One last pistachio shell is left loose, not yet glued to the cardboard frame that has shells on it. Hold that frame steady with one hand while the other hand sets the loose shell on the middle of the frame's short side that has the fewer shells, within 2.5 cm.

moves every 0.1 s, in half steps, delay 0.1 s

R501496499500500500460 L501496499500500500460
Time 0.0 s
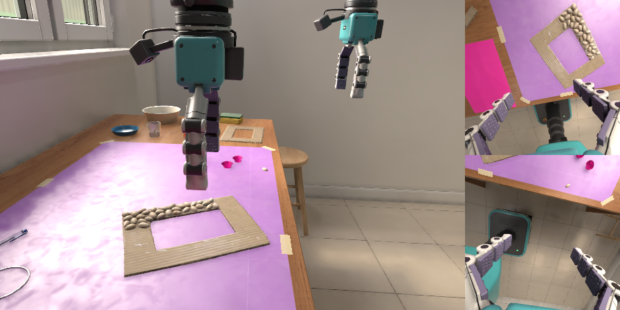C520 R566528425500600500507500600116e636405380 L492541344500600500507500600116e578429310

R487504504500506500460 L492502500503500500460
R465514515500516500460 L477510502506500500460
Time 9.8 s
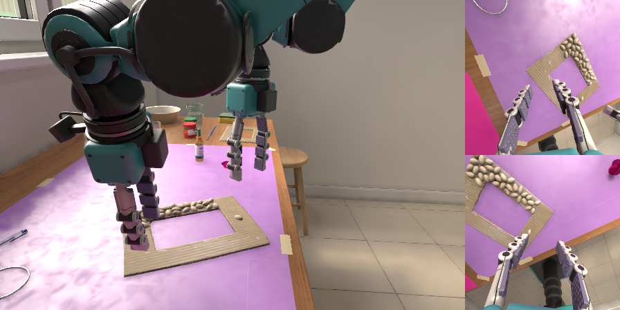C520 R510558392500600500569500572060e583427384 L471561344502595530507470595053e559450305

R511488517 L510482493
hold
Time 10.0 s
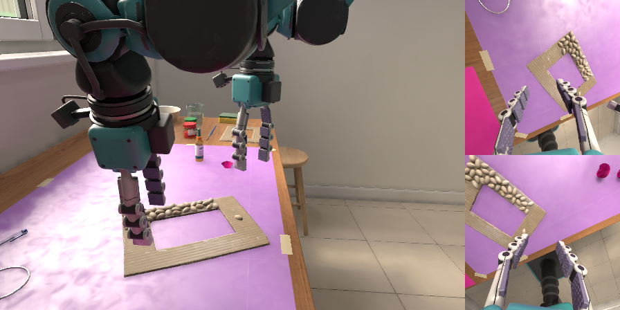C520 R512555396500600499569500572060e585425385 L473557343502595530507470595060e561447304

hold
hold
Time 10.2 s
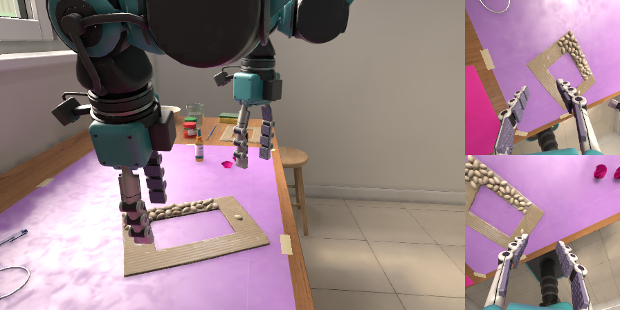C520 R512555397500600500569500572060e586425385 L473556342502595530507470595060e561446304

hold
hold
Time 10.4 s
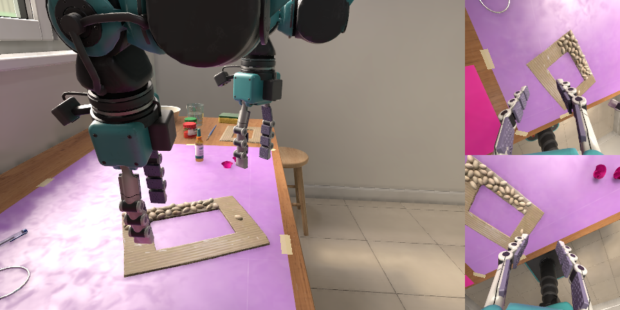C520 R512555397500600500569500572060e586425385 L473556342502595530507470595060e561446304

hold
hold
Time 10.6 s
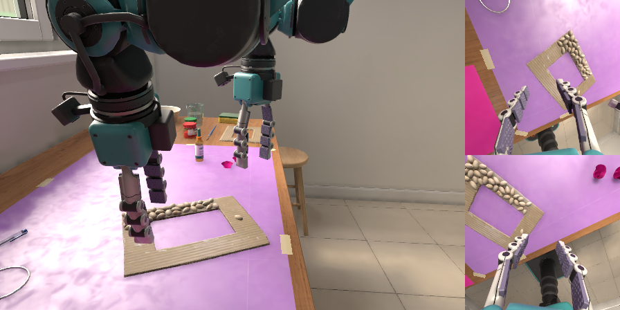C520 R512555397500600500569500572060e586425385 L473556342502595530507470595060e561446304

hold
hold
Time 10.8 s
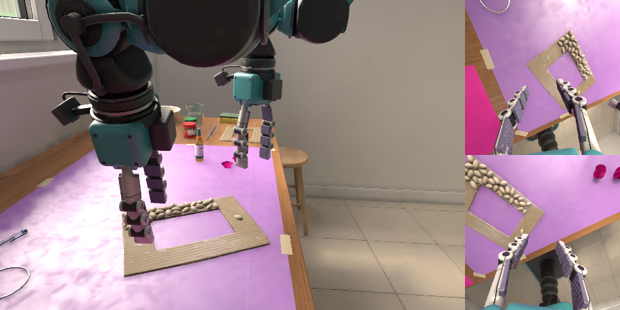C520 R512555397500600500569500572060e586425385 L473556342502595530507470595060e561446304

hold
hold
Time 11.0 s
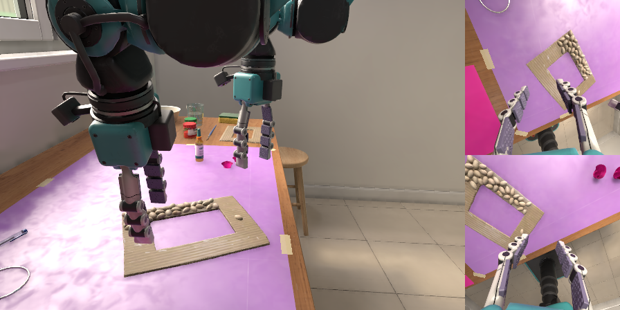C520 R512555397500600500569500572060e586425385 L473556342502595530507470595060e561446304

done
